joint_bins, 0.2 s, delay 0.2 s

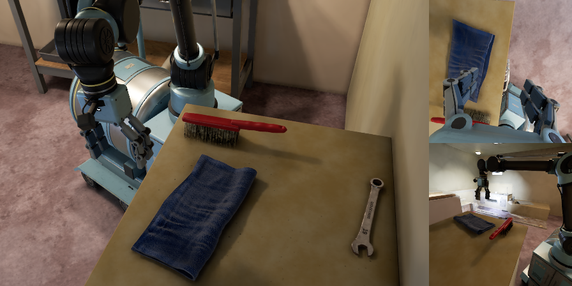R joints 62 20 87 7 88 11, 619 -621 1051, 11 3 -99, -95 -28 -11, 100. Camera 1170 -993 1640, -47 58 -66, 78 63 0

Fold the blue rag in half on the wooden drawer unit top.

128 128 128 128 128 128 212
